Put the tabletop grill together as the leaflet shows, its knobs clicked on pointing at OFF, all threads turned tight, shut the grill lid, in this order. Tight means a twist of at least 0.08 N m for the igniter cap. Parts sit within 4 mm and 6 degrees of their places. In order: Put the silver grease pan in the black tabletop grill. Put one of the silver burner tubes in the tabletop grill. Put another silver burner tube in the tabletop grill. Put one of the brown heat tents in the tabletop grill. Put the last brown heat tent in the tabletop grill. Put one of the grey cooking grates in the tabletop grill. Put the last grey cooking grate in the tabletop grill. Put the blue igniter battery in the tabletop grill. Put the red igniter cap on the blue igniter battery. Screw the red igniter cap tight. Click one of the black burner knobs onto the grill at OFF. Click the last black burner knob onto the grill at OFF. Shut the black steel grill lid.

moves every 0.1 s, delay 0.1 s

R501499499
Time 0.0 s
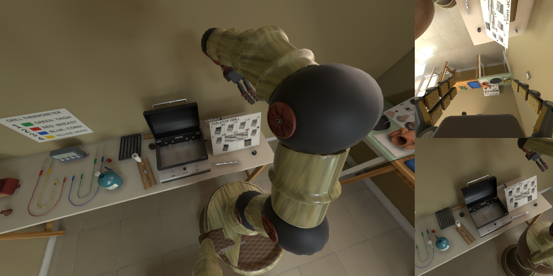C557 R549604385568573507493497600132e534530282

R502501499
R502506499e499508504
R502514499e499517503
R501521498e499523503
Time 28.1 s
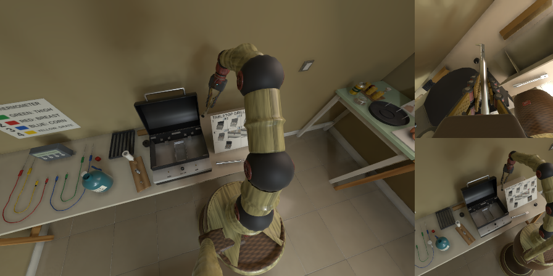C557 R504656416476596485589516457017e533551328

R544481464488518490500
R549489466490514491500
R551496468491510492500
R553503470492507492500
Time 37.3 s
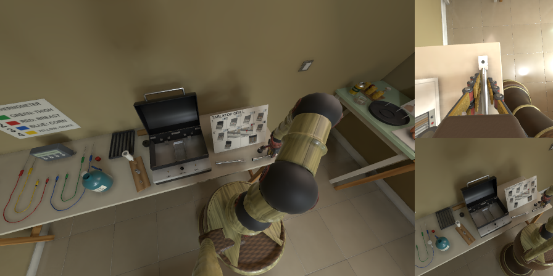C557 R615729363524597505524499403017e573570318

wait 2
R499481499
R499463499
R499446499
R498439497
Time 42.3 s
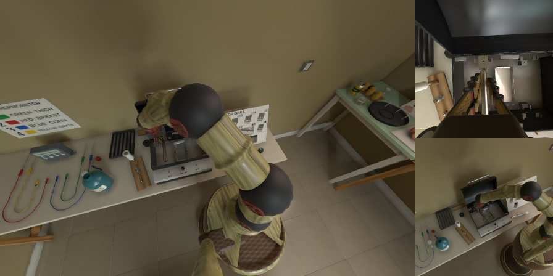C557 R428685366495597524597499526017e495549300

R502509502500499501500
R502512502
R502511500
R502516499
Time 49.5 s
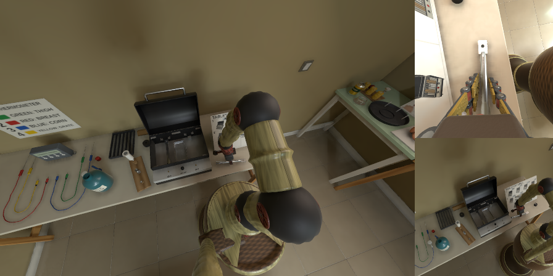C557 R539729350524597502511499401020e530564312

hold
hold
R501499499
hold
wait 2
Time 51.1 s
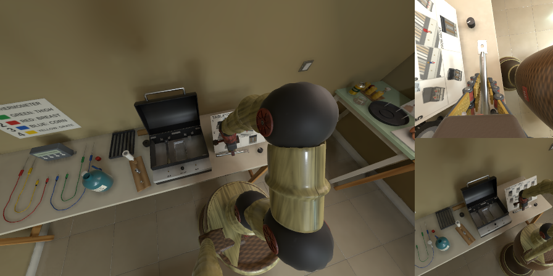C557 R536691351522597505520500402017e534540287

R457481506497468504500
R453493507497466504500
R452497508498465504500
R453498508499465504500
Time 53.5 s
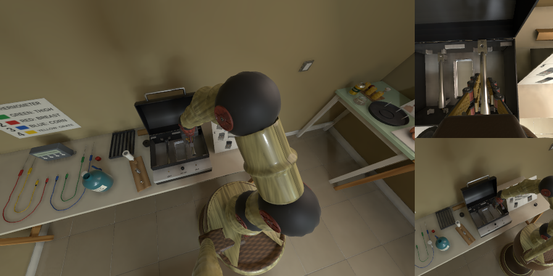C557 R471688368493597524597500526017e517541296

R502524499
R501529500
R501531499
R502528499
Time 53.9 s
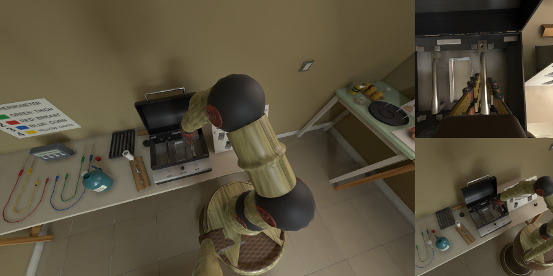C557 R471698368493597524597500526017e513546302

R502523499
R502517499
R501512498
R501505499
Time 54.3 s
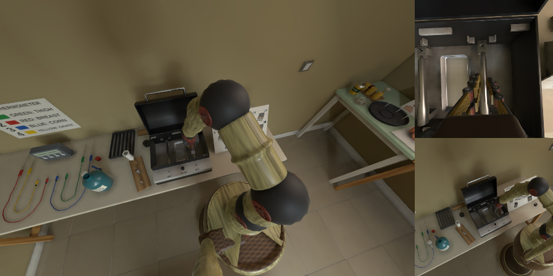C557 R471709368493597524597500526017e509553307

hold
hold
hold
R501499499500500500513
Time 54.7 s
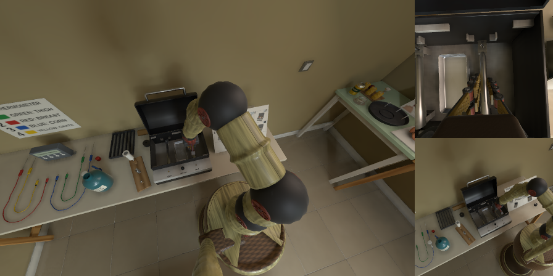C557 R471711368493597524597500526017e508554308

hold
hold
hold
hold
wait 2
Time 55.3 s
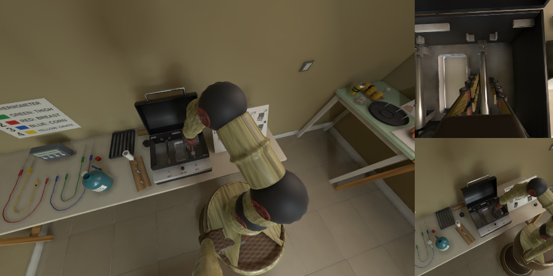C557 R471711368493597524597500526030e508554308

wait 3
R502482500
R502464500500501500500
R503447501500502501500
R507441502500503501540
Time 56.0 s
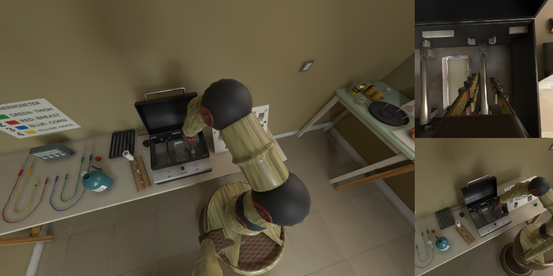C557 R471707368493597524597500526030e511550304

R513438508500505502540
R520442514499509503540
R530453523499515504540
R538462532500519505540
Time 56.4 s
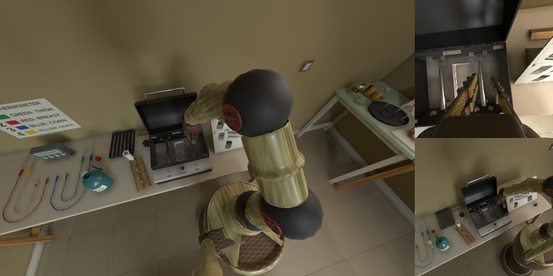C557 R475680371492597525598504518037e521538294

R543468537500521506537
R543469540501521506500
R541470541501520505500
R539471543502519504500
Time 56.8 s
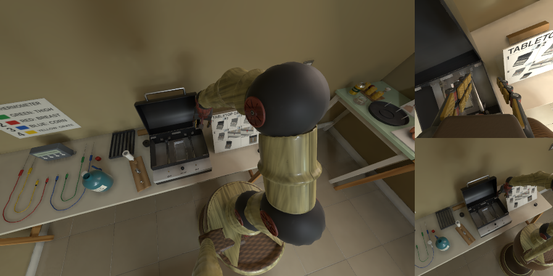C557 R491667386491596527599512490071e529535291

R537472545502518504500
R536475548502518503500
R538483549500519502500
R541492548498522501500
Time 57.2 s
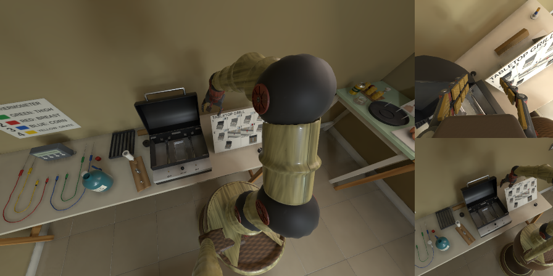C557 R505655405492595531592519465082e532535297

R545505544496525500500
R547515540495528499500
R548525534494529497500
R547530529493530496500
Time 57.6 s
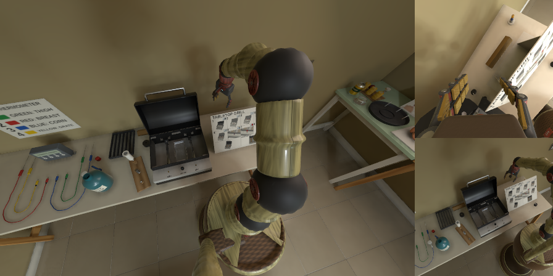C557 R523657424501597526574517435082e534541313

R545537524493530495500
R542541521494529494500
R533548516496523494500
R525555511498517495500
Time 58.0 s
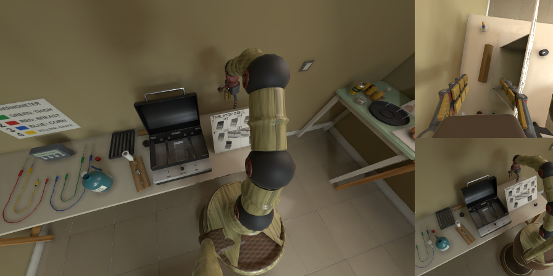C557 R539670434513598513545506411082e537554333

R515560505499511496500
R509561502500506497500
R504557500501503498500
R501551499
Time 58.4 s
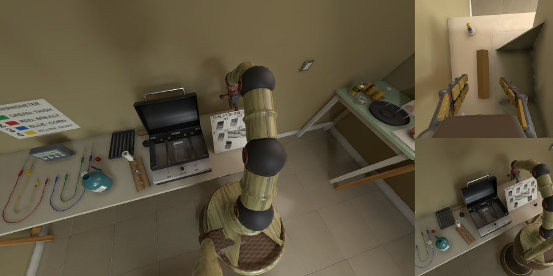C557 R548693438520598505524500403082e538570347

R500540498
R499528498
R499513498
R499504498
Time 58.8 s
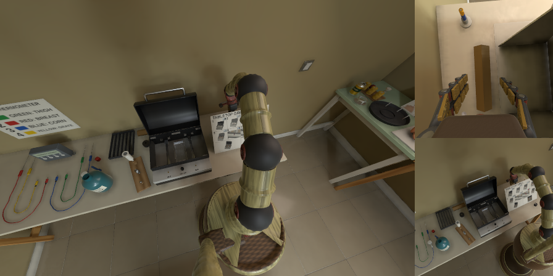C557 R549714439522597505522500403082e538580352

hold
R500498499500500500500
hold
hold
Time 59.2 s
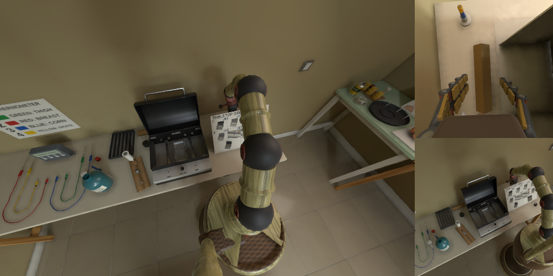C557 R549715439522597505522500403082e538581353

hold
hold
R498498498
R498497497
hold
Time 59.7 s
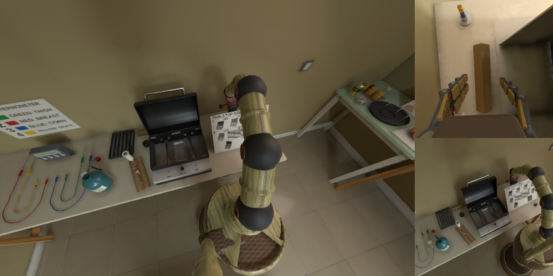C557 R549715439522598505522500403082e537581353

hold
hold
R500509501500500500487
R500520503
R501527502
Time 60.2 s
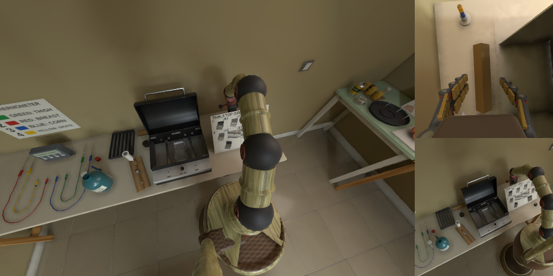C557 R549716439522597505522500403082e537582354

R501525502
R500520500
R500513498
R499505498
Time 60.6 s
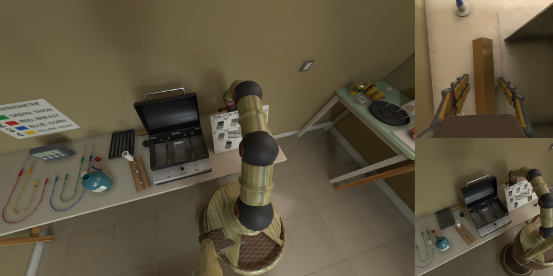C557 R549728440522598504522499403072e537590357

R499500499500500499500
hold
R499498499500500500460
R500498499501500500460
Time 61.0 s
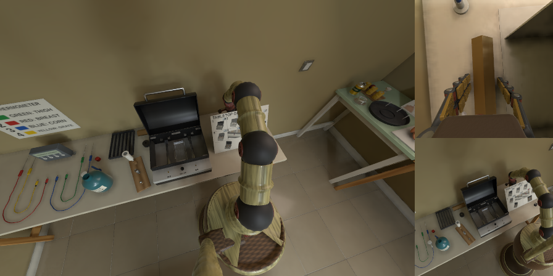C557 R549730440522597504522499403069e537591358

R500498498501500500460
R500498498500500500500
R499498499500500500460
R499498499500500500460
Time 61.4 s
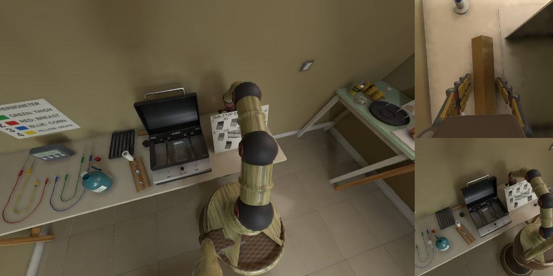C557 R549730440522597505522500403061e537591358

R499498499500500500490
R500498499500500500490
R500498499500500500490
hold
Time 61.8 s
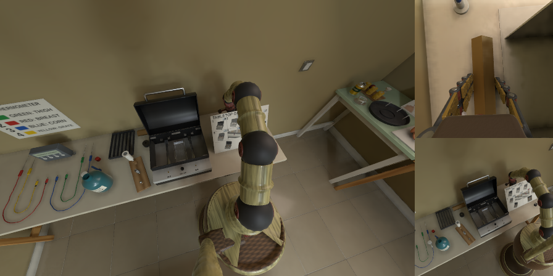C557 R549730440522597505522500403055e537591358

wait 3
R499483498
R499466498
R499448500
R499440498
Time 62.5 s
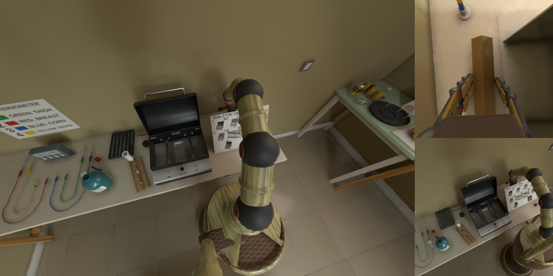C557 R549721439522597505523500403055e537587355

R499436498
R497437497499499500500
R493438495499498500500
R489438492499497500500
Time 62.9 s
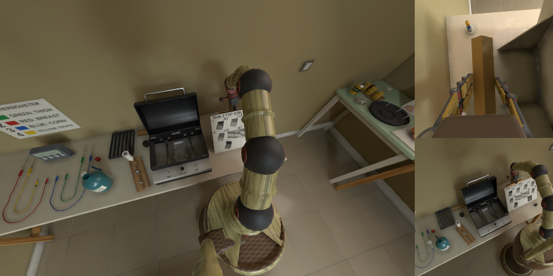C557 R548696439522597505524500403055e537572348

R482440487499496501500
R476443483499494501500
R469449479499491501500
R463456475499490502500
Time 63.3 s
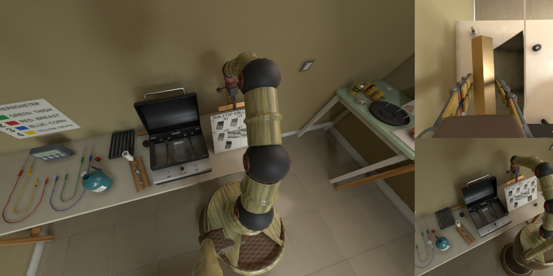C557 R540673434520598507531500405055e535558337

R460460472498488502500
R459462470498487502500
R459464467498486502500
R460467464499485502500
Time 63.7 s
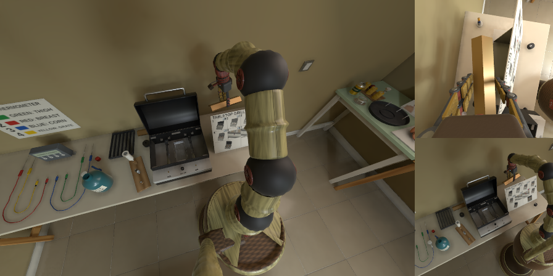C557 R524657423517598509547500412055e531547323

R461471462499482502500
R461475459498481501500
R463481454498479501500
R465488451498476501500
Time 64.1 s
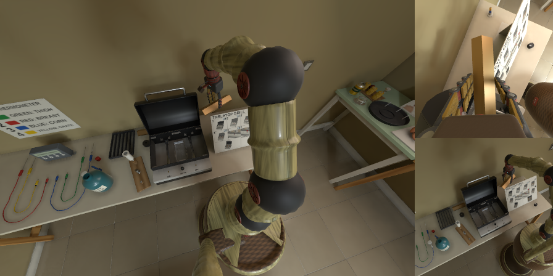C557 R508646407513598512568500427055e528538308

R470498448498474501500
R473507447499473501500
R474517448499472500500
R473525452500471500500
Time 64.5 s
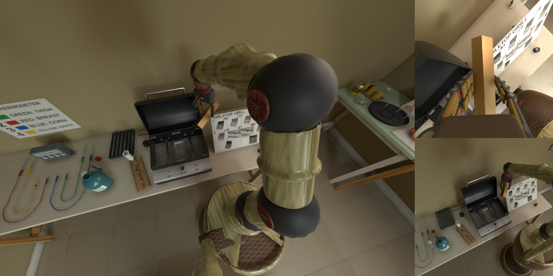C557 R496647386507599515590500457055e529532291

R470532460500471500500
R467538468501471501500
R466542476502473501500
R467545482502475501500
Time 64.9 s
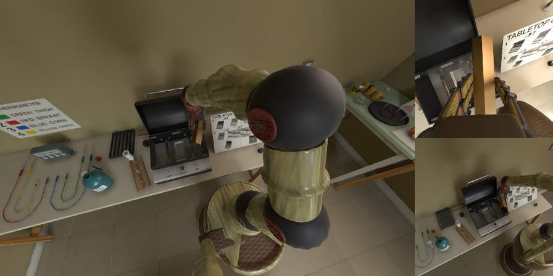C557 R482661371501598519600499497055e528532285

R471543488502479501500
R477540492503484501500
R487532496502490502500
R496524497
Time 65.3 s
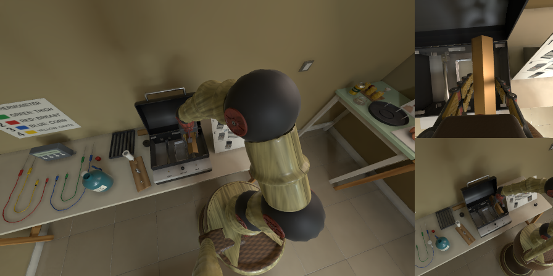C557 R471679366496597522597499524055e521537291

R501512498500499501500
hold
R501498499
hold
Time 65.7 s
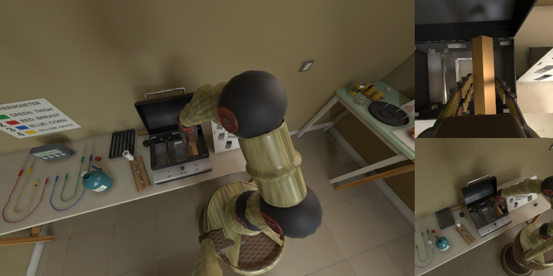C557 R471684366494597522597500526055e518539294

hold
hold
R502499500
R503499501
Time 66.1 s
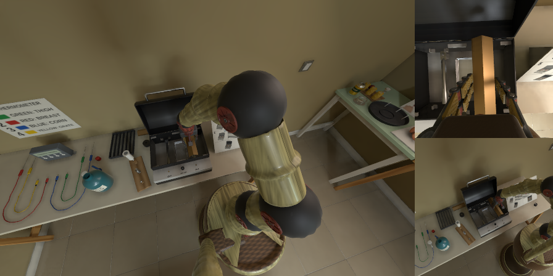C557 R470684366494597522597500526055e518539294

hold
hold
hold
R502504500
R502510501501500500500
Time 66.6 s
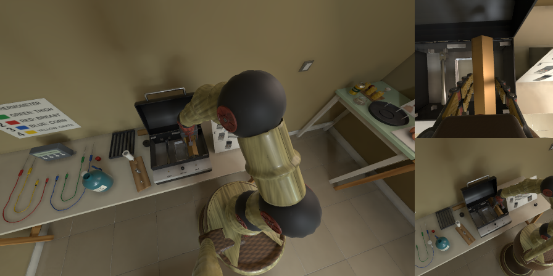C557 R471684367494597522597500526055e518540294

R502512501
R501511500
R501514499
R502520499
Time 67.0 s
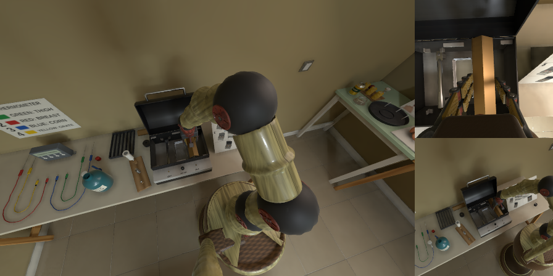C557 R471689367494597522597500526055e516542297

R502522499
R501521500
R501516499
R502511498
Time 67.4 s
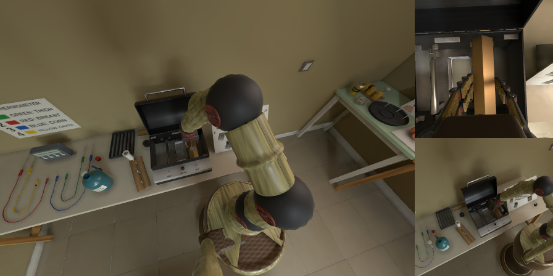C557 R471699367494597522597500526055e512547302

R502503499
hold
hold
hold
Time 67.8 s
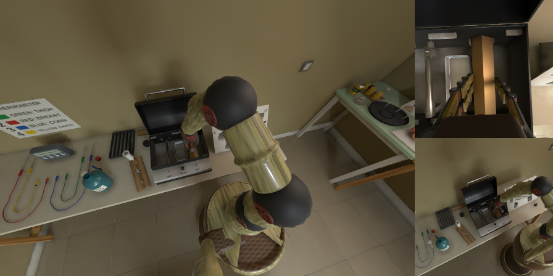C557 R471702367494597523597500526055e511548304

R501499499500500501512
R501499499
R501499499500500500500
hold
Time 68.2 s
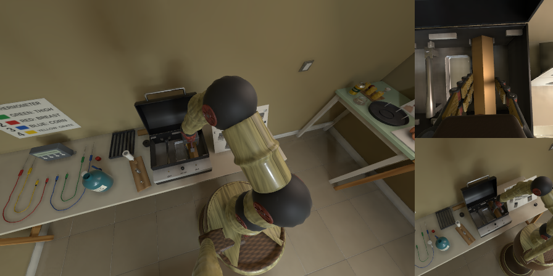C557 R471702367494597522597500526055e511548304

hold
hold
hold
hold
hold
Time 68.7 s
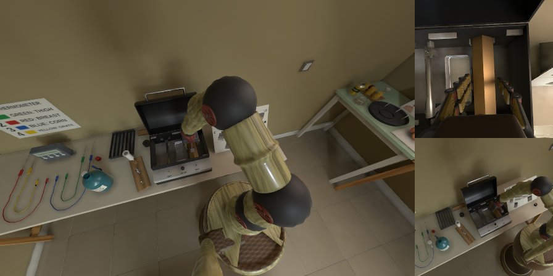C557 R471702367494597522597500526068e511548304

hold
R501481500
R501463499
R501449499501500502500
R502450498501500503500
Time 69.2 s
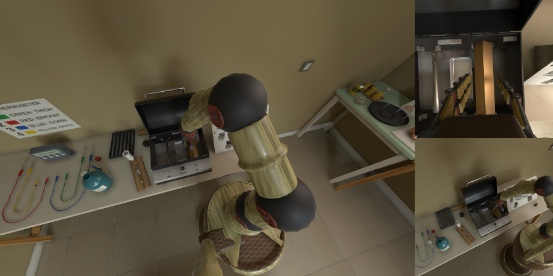C557 R471693367494597523597500526068e514544300

R501461500502499507500
R500477500503499510500
R501491501502499508500
R501496501
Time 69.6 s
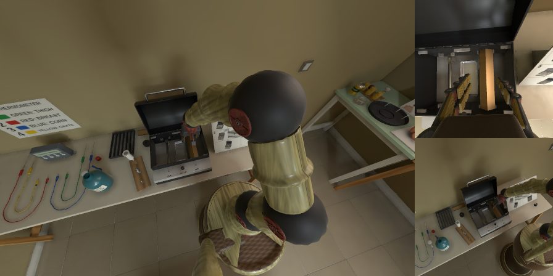C557 R471679367483595526596510527068e522537291

hold
hold
hold
hold
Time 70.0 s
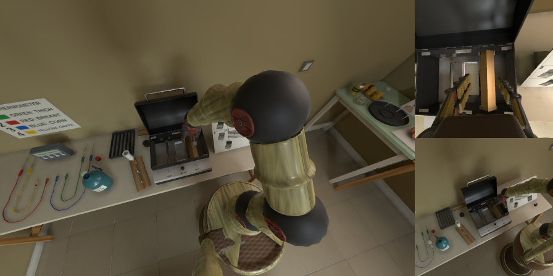C557 R471680367482595526596511527068e523537290

R502497499
R502497498
hold
hold
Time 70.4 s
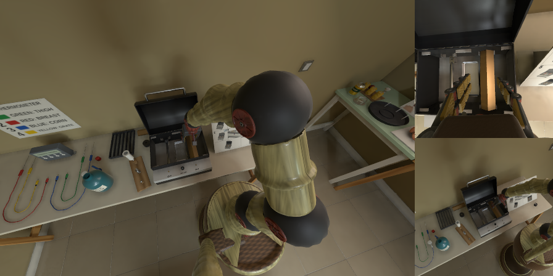C557 R471679367482595526596511527068e523537289

hold
B500502500
B500509500
B501518500
B501527500
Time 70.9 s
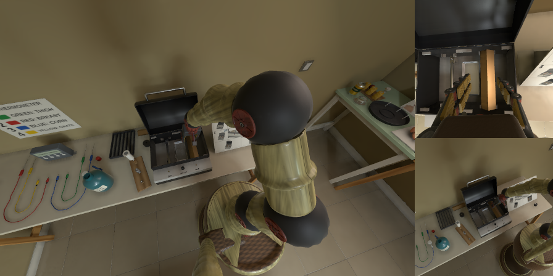C557 R470679367482595526596511527068e522537289

B501536500
B501545500
B502551500
B502556500
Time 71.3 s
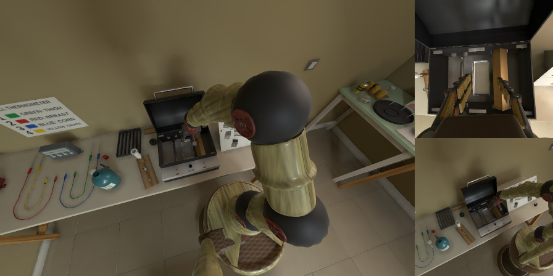C557 R470679367482595526596511527068e522537289

B502560500
B502562500
B502562500
B502561500
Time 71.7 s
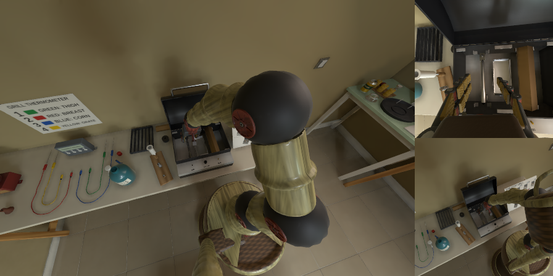C557 R471679367482595526596511527068e523537289

B502558500
B502554501
B502548501
B501540500
